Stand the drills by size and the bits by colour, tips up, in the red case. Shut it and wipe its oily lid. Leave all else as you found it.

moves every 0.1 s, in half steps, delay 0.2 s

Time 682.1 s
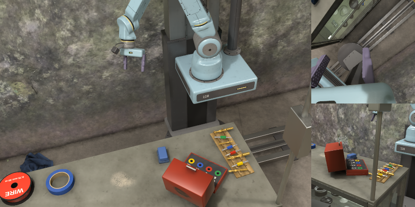C543 R452753578489589455404503528072e507643600

hold
R503502495500496500500
R508504487498490498500
R516508471495480497500
R528512458495468495500
R547516447493458493500
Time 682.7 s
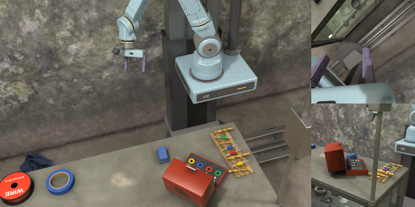C543 R454754575494588453402504520072e506644599

R566520440491450491500
R581520442491448491500
R587520445491448491500
R594520450489446492500
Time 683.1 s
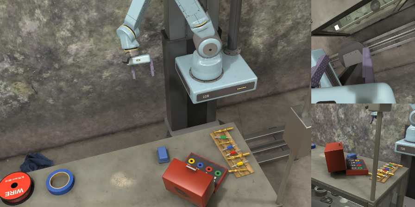C543 R468758562517585449402510484072e502646596

R600522451489446492500e477512483
R602522453491446491500e477514477
R600520453491446491500e475518467
R600520453491446491500e474520459
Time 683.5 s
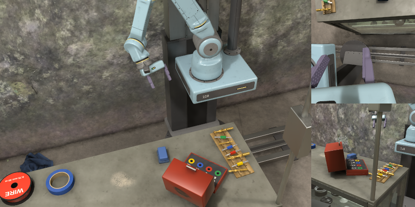C543 R489763552541579455417513446072e497648592

R599520456491446491500e475524453
R598520454491446491500
R598520454491446491500
R599520456491446491500
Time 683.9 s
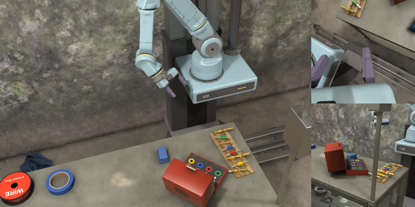C543 R511767542562573471447512416072e492653581

R597520458490446489500
R595522458491446491500
R595524456491446491500
R589528459491450491500
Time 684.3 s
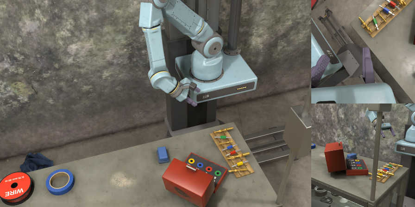C543 R533772533574567495487508401072e490661564

R578532465491456493500
R559530473493468495500e509544434
R538524482495480497500e504534455
R517516492498490498500e503520475
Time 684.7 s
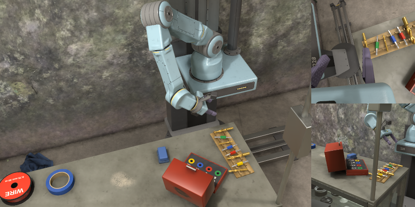C543 R550779525576563516520501402071e492672545

R506510497
R500504500
R498500500500500500500
hold
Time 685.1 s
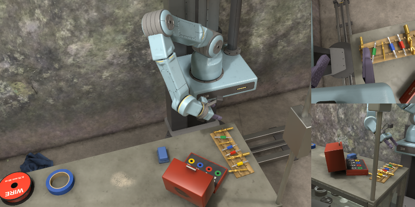C543 R553781524575563519525500403072e492675541

hold
R503538506500498500460
R503578510500498500460
R503592510500498500460
R504582512500498500460
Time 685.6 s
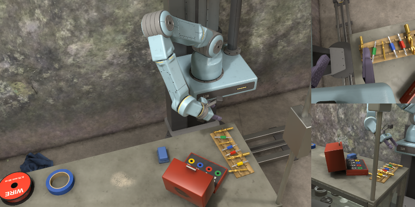C543 R553787525575563520526500403069e489683537

R503550508500500502464
R500518502500500502500
hold
hold
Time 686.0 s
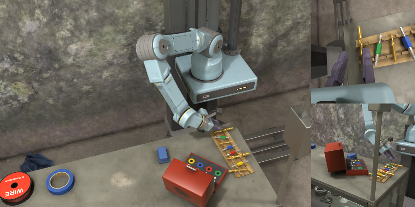C543 R554801526575563520526500404017e486694531

hold
hold
R506506501
R510514501
R512520502
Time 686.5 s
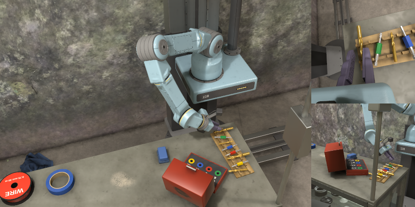C543 R554801526575563521526500404016e486694531

R512522502
R510518503
R508514503
R505510505
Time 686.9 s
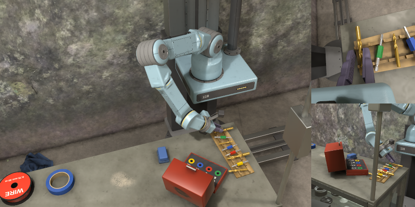C543 R556805527575563521526500404016e486699528

R501504506500500500484
hold
hold
hold
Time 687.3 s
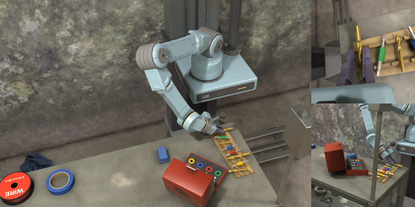C543 R557807528575563521526500404011e485701528

hold
hold
hold
R500494500
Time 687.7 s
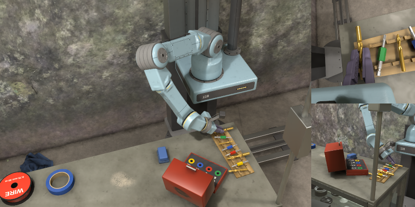C543 R557807528575563521526500404008e485701528

R500488498
R497476494495496505500
R490464485489492510500
R482460472481488521500
R474464459474482530500
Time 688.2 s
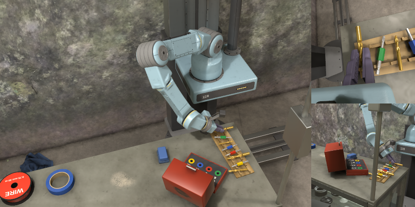C543 R557803527573565520528498404008e489693530

R469470450467476537500
R465474440462474542500
R463478439458474544500
R463482441458474546500
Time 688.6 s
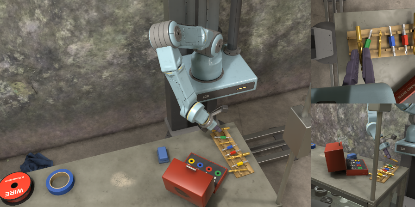C543 R550796517552584513544486411008e506674533

R461482441460474546500
R461482439458472546500
R461484441458472546500
R463484439458472546500
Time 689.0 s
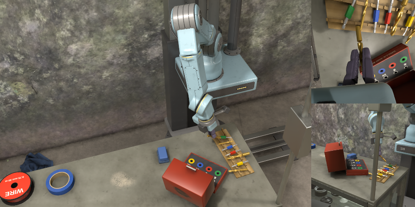C543 R542791504520598492567480428008e524664535

R463484437458474546500
R458488435460474544500
R460494435464476542500
R463500437469480535500
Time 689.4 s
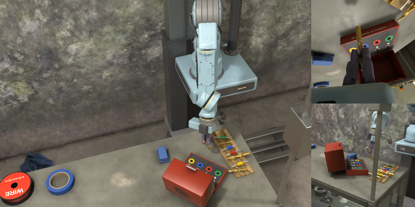C543 R534788490492592462586487450008e541663533

R470506448475486526500
R478510463484492516500
R487510478
R494506489
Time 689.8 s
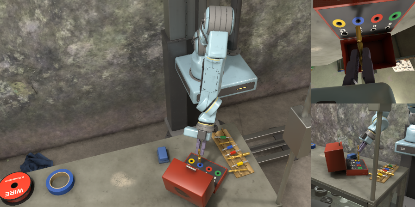C543 R527788478479579442593498464008e546670527

hold
hold
hold
R498502498
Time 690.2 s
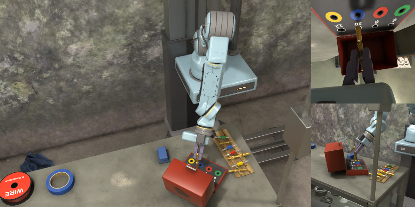C543 R526789475478578441594499465008e546671526

R497502494
R495502491500498502500
R495502491
R495504491
R495504491
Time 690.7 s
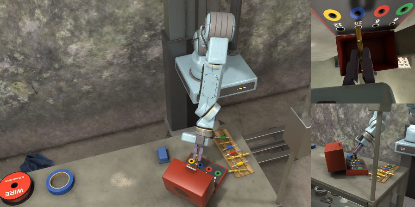C543 R525789474478577441594500466008e545671525

R495502491
R495502491500498500500
R495502491
R497502492
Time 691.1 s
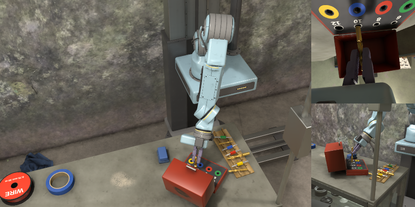C543 R524790472478577440594500466008e544672524

R499502496
R500506500
R500508500
R500510500
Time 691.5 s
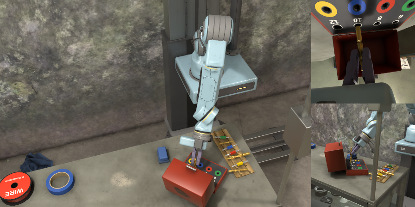C543 R523791471479577440594500466008e544673524

R500512500
R500512500
R500512500
R500510500
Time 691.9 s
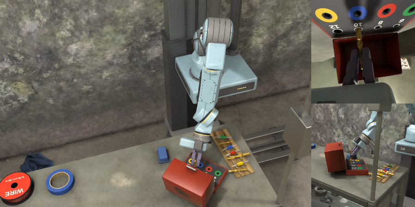C543 R524793471479577440594500466008e543675522

R500510500
R500512500
R500512500
R500508500
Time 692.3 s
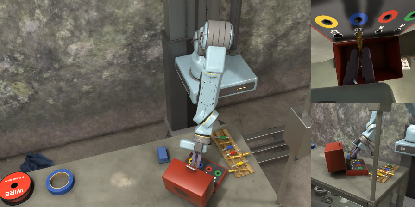C543 R524796471479577440594500466008e543677520

hold
hold
R500502500500500500510
R500502500500500500505
hold
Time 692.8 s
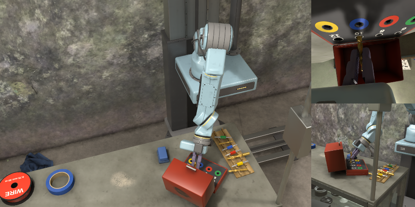C543 R524797471479577440594500466008e543678520

hold
R500498502
R503488506
R508478515502498500500
R518462530507492505500
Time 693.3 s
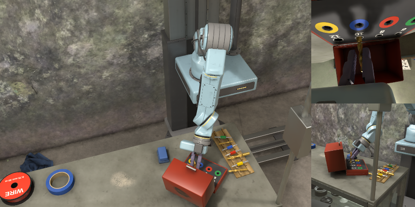C543 R524797471479577440594500466013e544677520

R529454544514484512500
R540462555528468524500
R547480558539454535500
R550498553546446540500
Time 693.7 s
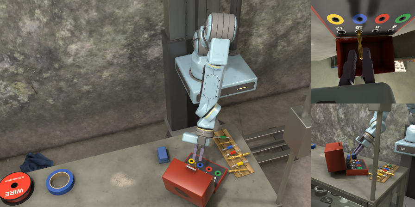C543 R528788479479581445597509476013e553668529

R548510552548440542500
R548518550551438543500
R545522548553438547500
R547524548555434549500
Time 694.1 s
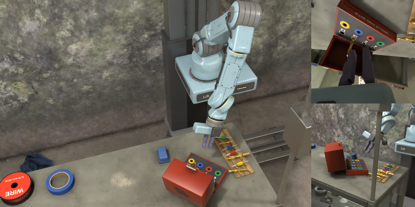C543 R539788491473589464589537525013e577669535

R549526547556430551500
R549526548558430552500
R550526549558430552500
R545526546555434549500
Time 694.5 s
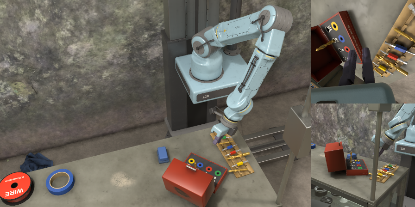C543 R549794502453586482545541579013e607683544

R540526541549440544500
R533524532539452535500
R523520521525468523500
R514514510514482512500
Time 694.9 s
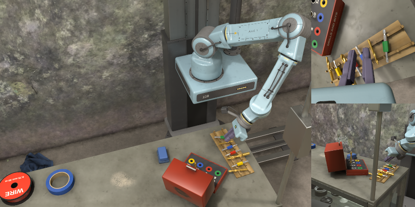C543 R559799511431571485490511599013e625698556

R505508503
hold
hold
R500500500500500500500
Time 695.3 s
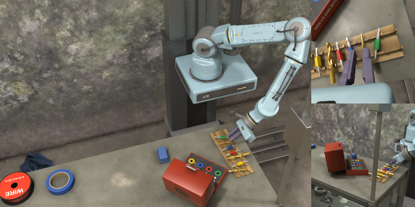C543 R561802513427567484478500598013e628701558

hold
hold
R496510503
R490520503500502500500
R488526502
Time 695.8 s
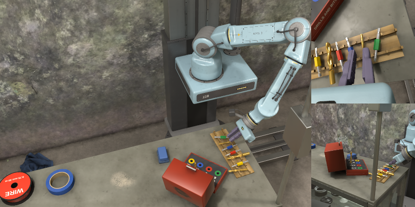C543 R561803514427567484478500598013e628702558

R488526500
R490522497
R492518497
R495510497
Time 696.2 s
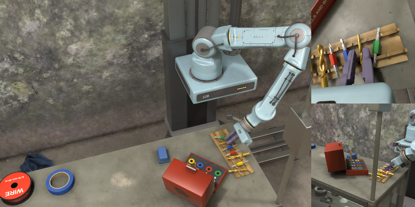C543 R558808514427567484479500598013e629708555

R499504494500500500487
hold
hold
hold
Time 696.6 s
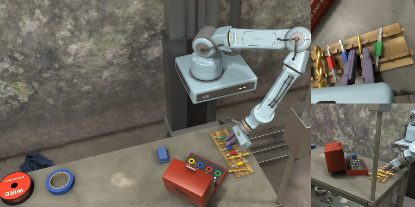C543 R557810513427567484479500598005e629709553

hold
hold
hold
R500494500
R500488500
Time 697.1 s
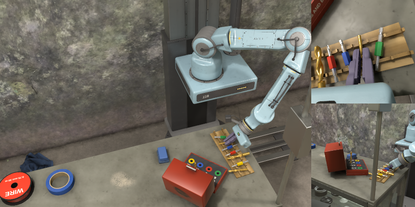C543 R557809513427567484479500598004e629709554

R499476494495506495500
R496466484486516490500
R490464471473530482500
R486470460462544473500
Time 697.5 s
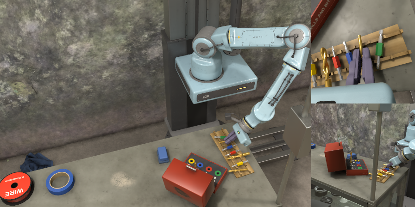C543 R557805511429569485485505599004e626703553

R485476450450556465500
R482480442444562462500
R481484440442564460500
R481488438441564458500
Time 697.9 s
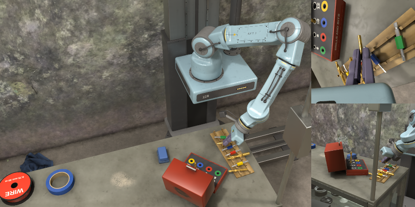C543 R554799501441580485529538588004e615692545

R483488438442562460500
R481488438442564460500
R481488438441564458500
R481488436441564458500
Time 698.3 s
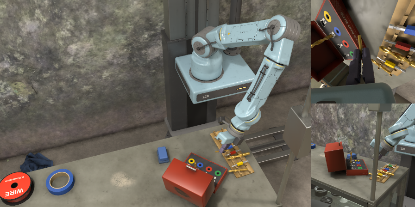C543 R550796487457586472576551540004e601685536

R478488434444564460500
R476490433444562462500
R475496435449556465500
R475500439455548468500
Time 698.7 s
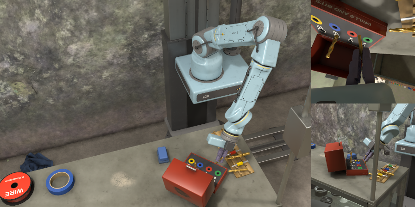C543 R545794472465582454594527478004e587681529

R478504449469534478500
R482506462480520487500
R491508479491508493500
R493506491498502498500
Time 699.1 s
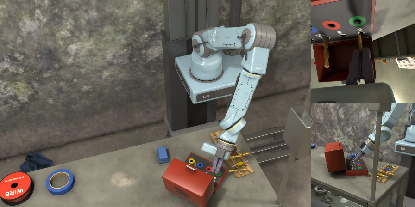C543 R541794461465575443586501449004e578684523

hold
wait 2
R500502500
R500504498502502502500
R498508498502504502500
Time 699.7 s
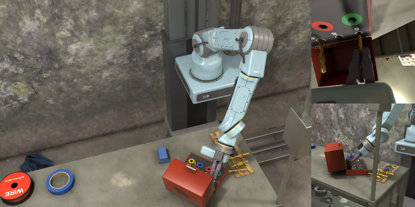C543 R540795459465574443585500448004e577685521

R500510500
R498512500
R500512500
R500512500
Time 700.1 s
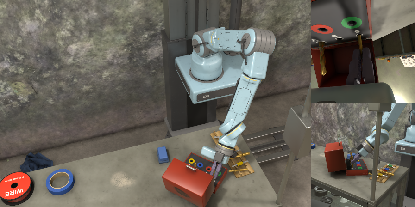C543 R539797459464575444584501446004e579688521

R500510500
R500512500
R500512500
R500512500
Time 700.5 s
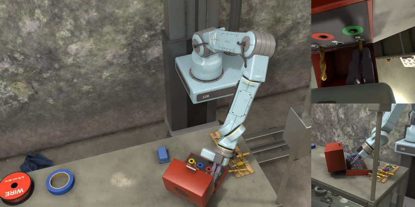C543 R539800459464574444584501446004e579690519

R500510500
R500508500
hold
hold
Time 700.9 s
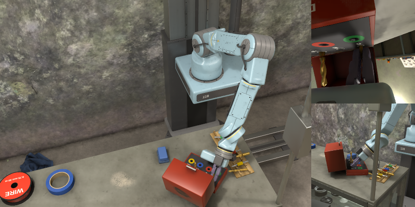C543 R539802459463574444584501446004e578691518

R500500500500500500510
R500500500500500500505
hold
hold
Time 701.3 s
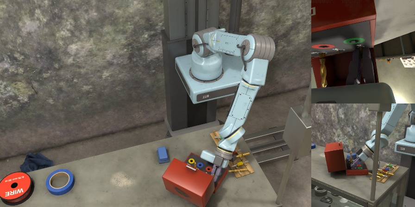C543 R539802459463574444584501446011e578691518

hold
R505490505
R510478513502500498500
R520462523503504493500
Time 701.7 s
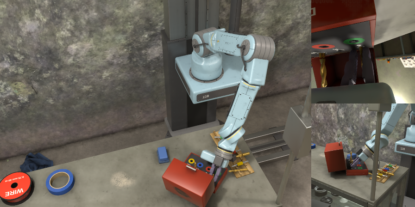C543 R539802459463574444584501446011e579691519

R529452530507508489500
R535458529515514478500
R532474528521524467500
R527492520526530458500
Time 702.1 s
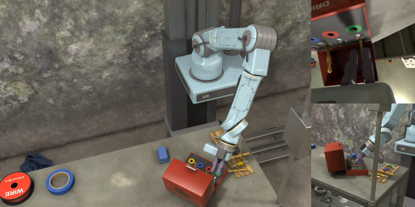C543 R545793465467579449582498443011e580680527

R527504518529532451503
R524512513529534449500
R524520511531534449500
R522524509531534449500
